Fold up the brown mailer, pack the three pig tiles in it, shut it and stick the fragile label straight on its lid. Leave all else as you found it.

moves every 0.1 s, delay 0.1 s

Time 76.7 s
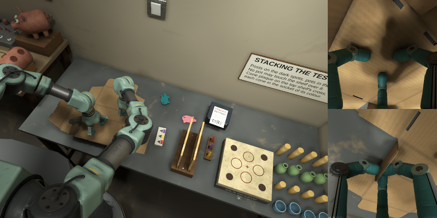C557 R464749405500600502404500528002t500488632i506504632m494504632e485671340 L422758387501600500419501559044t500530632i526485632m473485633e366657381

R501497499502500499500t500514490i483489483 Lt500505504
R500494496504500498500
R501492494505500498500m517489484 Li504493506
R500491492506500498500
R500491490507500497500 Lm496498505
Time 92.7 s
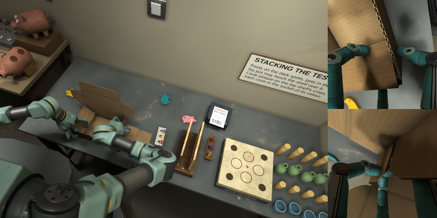C557 R458746382517579559404500528000t500489632i505504632m494504632e506685311 L404748379526596510483515402056t500537644i532484643m469483644e321697358

L497500498501503503500t500498499i497501499m502501499
L497500498501502503500t500499499i497501499
R499500499 L497501498501502503500i496500498
R499503497 L497501498502503503500
R499507495 L497500498502503503500t500500499
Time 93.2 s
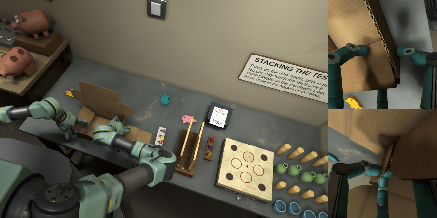C557 R458746382517579559404500528000t500489632i505504632m494504632e506685311 L403748378522597510479515403055t500536643i533482643m471484643e322696358

R499509495 L497500499502503503500m501500499
R500508497 L498500499
R500499500500500500500 L500499500500500500500t500499499i496502499
Lt500499499i495502498m501500499
Lt500499499m500500499
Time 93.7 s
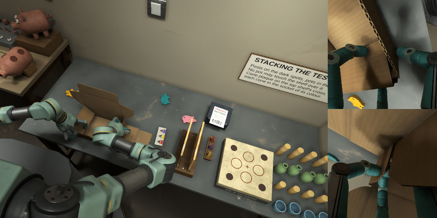C557 R458747381517578560404500527000t500489631i505504632m494504631e506686310 L403748378520597512476516404052t500535642i531483642m472484642e322696359

Lt500499499i496502498m500500499
Lm500500499
Lt500499499i497501498
R500501498 L498499499i497501498m500500499
R500504497499500500500 L497499499
R500506496 L497499499500500501500t500500499m501500499
R500507496 L497500499501501502500t500500499i496501498m501501499
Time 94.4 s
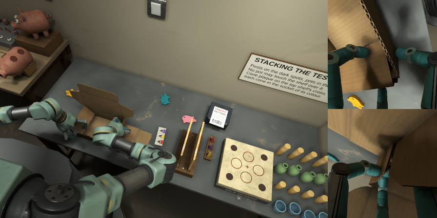C557 R458747381517578560404500527000t500489631i505504632m494504631e506686310 L402748378520597512476516404050t500533640i531483640m473484640e322696359

R500508496 L497500499502502502500t500499499i496502498m501501499
L497500499502503502500t500499499m501501499
Li495502497m501500498
R499507497 Lt500500498
Lt500499499i494503497
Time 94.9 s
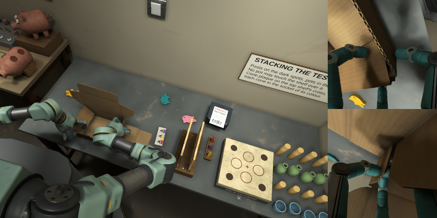C557 R458747381517578560404500527000t500490631i504504631m494505631e506686310 L402748378518598513472518406049t500532638i531483638m474485637e322696359

Rt500510493 Lt500499499i494503497m500500499
R500499499500500500500 L500499500t500499499m500501499
hold
Lt500499498i494502497m501501498
Li495502497
Li495502497
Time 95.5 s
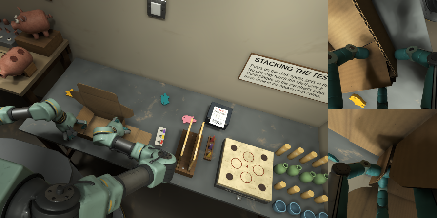C557 R458747381517578560404500527000t500489631i504504632m494505631e506686310 L402748378518598513472517405045t500531636i529484636m475486635e322696359

R500501499 Lt500497496i493503494m502501495
R500504498 L500498500499499499500t500497496
R500505497499500500500 Lm502501497
R500506497 L499499500501500500500t500497498i496502498m502501499
L498500499502501501500t500498499
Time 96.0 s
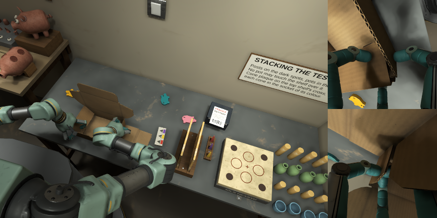C557 R458747381517578560404500527000t500489631i504504632m494505631e506686310 L402748378518598512473517405039t500529632i525486632m477487631e322696359

L497500498503502502500t500496500i495502500m503501500
Ri487491488 L496500498504502503500i495502499
L495501497507501502500i495503499
L494502496510500502500
L492502495513500504500i494504498
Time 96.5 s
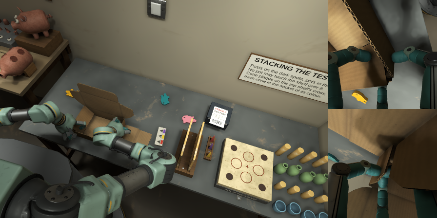C557 R458747381517578560404500527000t500489631i504504631m494505631e506686310 L401748377516597519471523407036t500526632i525486633m480488631e322696359

L493501496515500505500t500499499i494503497
L495501497513500505500
L498501499511499504500
L498501499
hold
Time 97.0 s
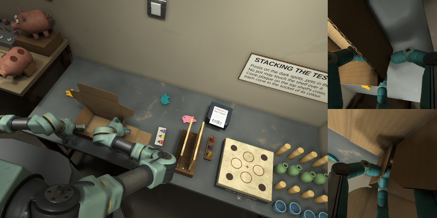C557 R458747381517578560404500527000t500489631i504504631m494505631e506686310 L399749377510592537469538413034t500524631i525486633m480488631e323700355

L498500500501500500500i494503498
L498500500
hold
R500499500500500500500 L500499500
hold
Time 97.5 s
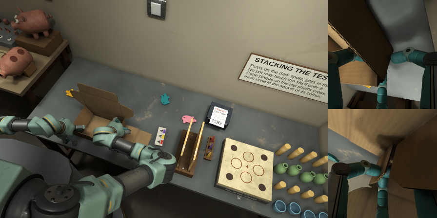C557 R458747381517578560404500527000t500489631i504504631m494505631e506686310 L399749377509592539469540414034t500524631i525486633m480488631e324701355

Lt500499500i493504497m502501499
Lt500498500
Li494503498
Lm501501500
Lt500499500i494503498m501501500
R500502498 L498500499t500499500m501501500
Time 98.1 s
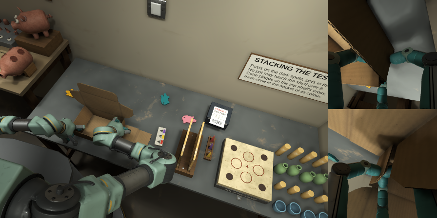C557 R458747381516578560404500527000t500489631i505504632m494505631e506686310 L399749377509592539469540414029t500522631i522488632m482489630e324701355

R500505496499501500500 L497500499499500500500
R500506495 L496501499500500501500
L497501499504500502500
L497502499507500502500
L498502499508500503500
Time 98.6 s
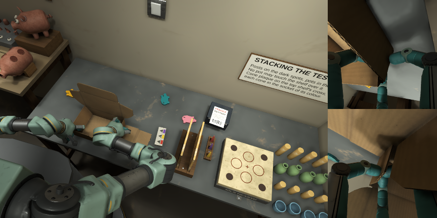C557 R458747381517578560404500527000t500489631i504504632m494505631e506686310 L399749377508591541468541415028t500522631i522488633m483490630e325701354

L498502499508500503500
L498502499509500503500
L498502499507500502500
hold
hold
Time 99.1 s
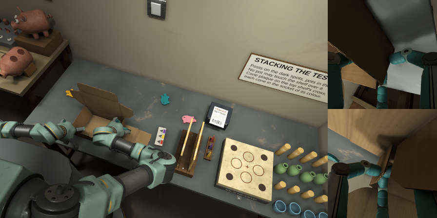C557 R458747381517578560404500527000t500489631i504504632m494505631e506686310 L399749377505586551466550420028t500522631i521487632m483490630e326704351

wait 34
L499501499t500501501i497502499m499499501
Lt500504501i500501500m496498502
Lt500498502i501500501m501501503
Lt500496501
L498500499
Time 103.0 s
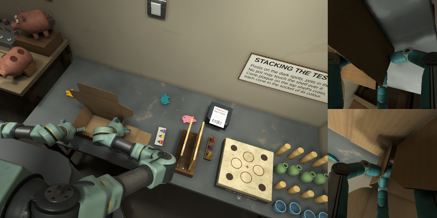C557 R458747381517578560404500527000t500489631i504504632m494505631e506686310 L399750377505585552466550420030t500522633i522487632m481489632e326704351

L498500499t500495500m505502500
Lt500501500m505503500
L498500500m505503500
L498499499500499500500t500498499i496503498m503502498
Lt500492495i489507493m509505492
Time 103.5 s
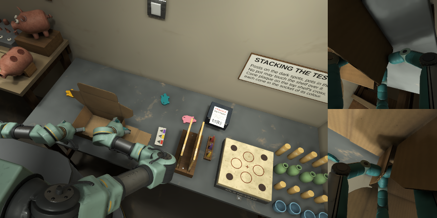C557 R458747381517578560404500527000t500489631i504504631m494505631e506686310 L398750377505585552466550420026t500520633i524486633m486492634e326704351

Lt500487492i482510488m515508487
L498500499t500488492i480511487m516509487
L498499499t500491494i484509490m514507489
Lt500492495i484508492m515506489
Lt500493496i484507491m516506488
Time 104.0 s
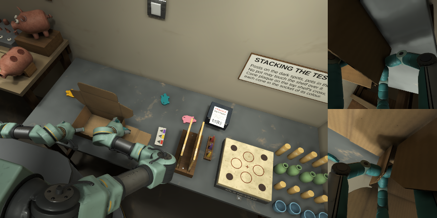C557 R458747381517578560404500527000t500489631i504504631m494505631e506686310 L398750377505585552467550420017t500514629i521489631m488496631e325704351

hold
Lm516505487
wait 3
R500499499500500500500 Li484506491
Lm517505486
hold
Lt500494497
R500499499
hold
Li484505491
Ri488491487m513491487 Lt500495497
Lm517505485
Ri489491487 Li483505491m518505485
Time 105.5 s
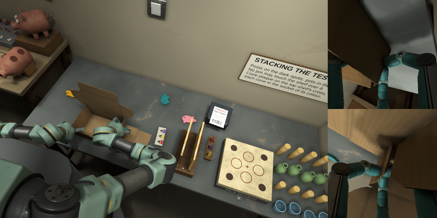C557 R458747381517578560404500527000t500489631i505504632m494505631e506686310 L398750377505586552467550420016t500513629i521489631m488495632e325704351

Rm512491488
Ri490491488
Rt500508495i493492491m508492491
Rt500503498i500497497m501497497 Lt500496498i484505492m518504485
Rt500499500i505500500m495500500 Li484504492
Rt500498500i506501500m493501500
Rt500496500i506502501m493502501
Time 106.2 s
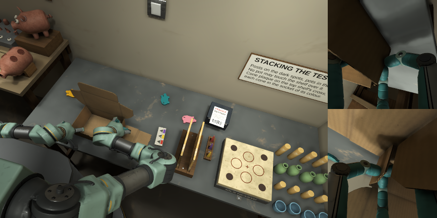C557 R458747381517578560404500527003t500489631i507505631m492505631e506686310 L398750377505585552467550420016t500513629i520489631m488495632e325704351

Rt500496500i505502501m494502501 Lt500497499
R499498500t500491501i510505501m491505501
Rt500494501m493504501
Ri506503501
Rm499501501 Lt500499500i486503493m517503486
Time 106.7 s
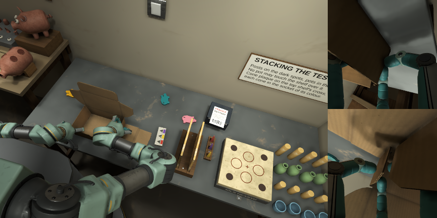C557 R458747381517578560404500527026t500480632i519510632m481510632e506686310 L398750377505586552467550420016t500512629i520489632m488495632e325704351

Li486504492m517504485
Li487503493m516503486
Ri499500500 Lt500501501i488502494m516502487
Lt500502502i489502495m514502489
R499498499m501500500 Lt500501501i488502494m515502488
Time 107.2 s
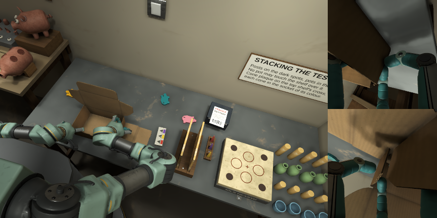C557 R458747381517578560404500527026t500480632i519510633m481510633e506686310 L398750377505586552467550420016t500513630i520489632m489495631e325704351

R499489498499500500500i499500500 Lt500499500i487503493m516502487
R498478497t500503501i497499500m503499500 Lt500494495i487507491m512504491
R492470499496498500500t500502499i496498498m504498498 Li486508491m512505491
R483470503493495500500t500506497i491495495m509495495 Lt500495496i488507492m511504492
R472478508489492501500t500501499i498499499m502499499 Lt500498498i491505495m508502495
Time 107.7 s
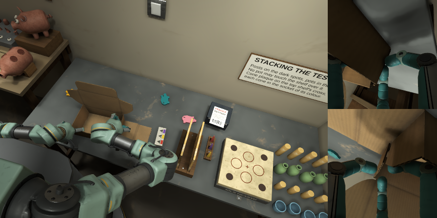C557 R456740381516580558403500526020t500482632i516509632m484509632e507684311 L398750377505585552467550420016t500514630i520489632m489496630e325704351

R466487510487490501500t500504498i495497497m505497497
R462493511485488502500t500498502i501501502m499501502 Lt500497498
R461496511484488501500t500499502i503502503m497502503
R460496512484488502500
R460497511485488502500
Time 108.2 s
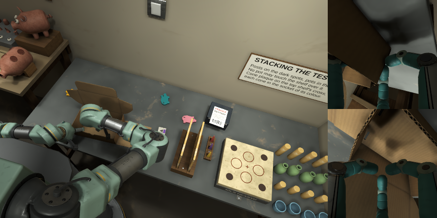C557 R438735385506592538400503507017t500483632i514508632m486508632e496677329 L398750377505585552467550420016t500514630i520489632m489496631e325704351

R460497512485488502500
R460499512486489501500 Lm508501494
R457501514491493501500
R455505514
R460505513499499500500 Li491505494
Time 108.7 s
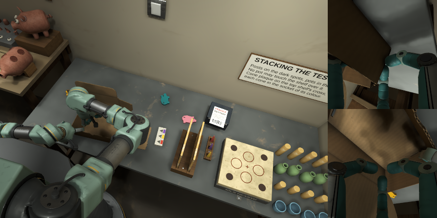C557 R418736391500598521400502492019t500483633i515509633m485509633e478674341 L398750377505585552467550420016t500514630i520489632m489496630e325704351

R468504510
R481502505
hold
hold
hold
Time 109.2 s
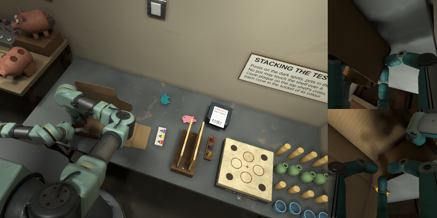C557 R410738393500598521400502492019t500483633i515509633m485509633e469675344 L398750377505586552467550420016t500514630i520489631m489496630e325704351

hold
Lm509501494
hold
R501498498
hold
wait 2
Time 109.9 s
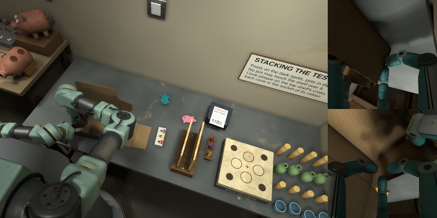C557 R410738393500598521400502492019t500483633i515509633m485509633e470675344 L398750377505585552467550420016t500514630i520489631m489496630e325704351

R498502502500495500500
R496505504500491500500 Lt500498499
R496508503500492500500
R499509501
R501510499 L500499499
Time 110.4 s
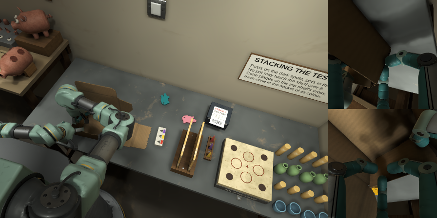C557 R409740394498598521401502484019t500483633i515509633m485509633e468676344 L398750377505586552467550420016t500514630i520489631m489496630e325704351

R502510498 L500500499
R502513497500500500500
R502515497
R502517497m499504504 L501501499t500497499m510501494
R502518497m499505505 Lt500496498i492504495m511503492
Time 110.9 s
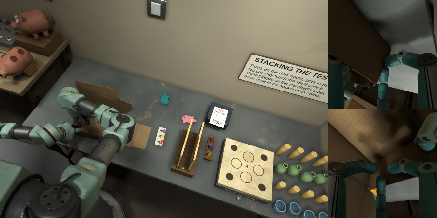C557 R409742395497597523401501483017t500483633i515509633m486505629e469678342 L398750377504585552467550420013t500513630i516491629m489496630e325704351

R502519497m498506506 L501501499t500495497i492504495m513504490
R502519497m498507507
Rm497508508 Lt500492496i493505497m516507488
Rm496509509 Lt500492497
Rm496510509 Li494506498
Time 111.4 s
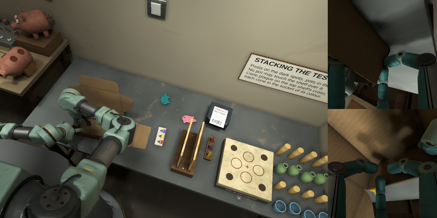C557 R409743395495597525401500483016t500483633i515509633m487503629e469679341 L397750377504585552467550420010t500512629i513491628m489496630e325704351

Rm496511509 Lm516507488
Rm496512509
Rm495513509 Lt500494497i496505498m514505490
R501519497m495514509 Lt500495498i499504499m512504491
R501520497m495514509 Lt500497499i501503501m510503493
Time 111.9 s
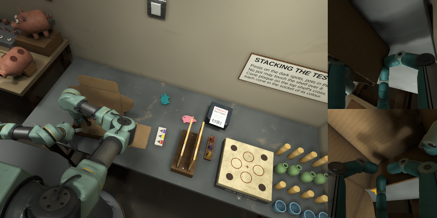C557 R409743395495597525401500483017t500483633i515509633m487505631e470679341 L397750376504586552467550420009t500512630i512491629m490498631e325704351

Rm495515509 Lt500498499i502503501m509502493
R500520496 Li503502502m508502494
Rm495514509 Li503502501
Lt500499500i503502501m507501495
hold
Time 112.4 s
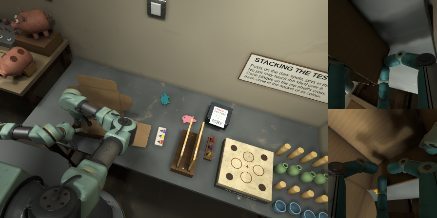C557 R410743395495596526401499483018t500483633i515509633m485508634e470679341 L397750377504586552468550420011t500513630i515491631m489498631e325704351

Li502503500
Li502503500
R499520496m499510504 Li502504500m506500497
Rm500509503
Rm501508503 Lm506499497
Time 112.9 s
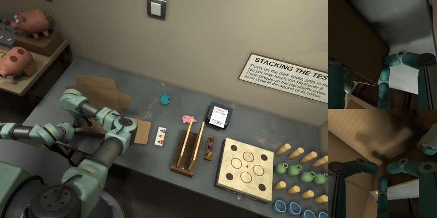C557 R410743395494596526401498484021t500483633i515509633m482511636e471680341 L397750377504586551469550419012t500514631i516489632m490498630e325704351

Rm502507502
Rm503507502
R498516496m504506501 Lt500496498i499507498m508501495
R498508496m504505501 L501499498t500491495i493511493m514504490
R497498496m505505501 L501498498t500488492i488513489m518506485
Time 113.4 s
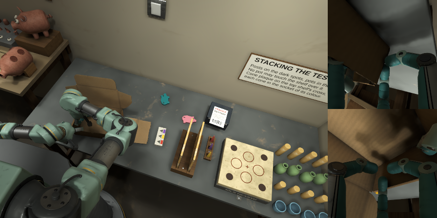C557 R410743395494596526401498484021t500483633i515509633m482511635e471680341 L397750377504586551469550419012t500513631i515490631m490498630e325704351

R497490496m505504501 Li491512492
R497484496m505504500 Lt500488493i486508491m517505488
R498484497 L501498498
R498488498m502503499
Rm498497498
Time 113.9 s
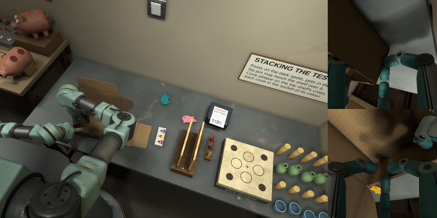C557 R409738394497598522401501483019t500483633i515509633m488514635e470676343 L397750377504586551468550419007t500511631i514492630m491499630e325704350

R500497499m497495498 Lt500494495i490505493m512503491
Rm497495499
Rm498497499
hold
hold
R501502500
